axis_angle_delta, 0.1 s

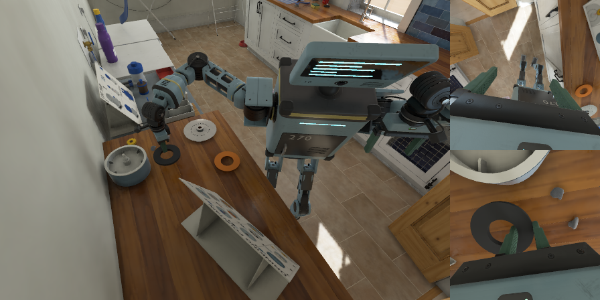R 124 -667 74, 1 0 -100, -83 -55 -1, 31. L 320 147 345, 0 0 -100, 0 -100 0, 110. Base. Camera 845 -301 868, -67 -7 -73, -9 100 -1

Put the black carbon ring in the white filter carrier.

right position: 0.1 -0.3 5.1; rotation: 0.12 -0.01 -0.99 4.0; gripper: 0.0
left position: 0.0 0.0 0.1; rotation: -0.45 -0.89 -0.06 0.1
base: 0.0 0.0 0.0
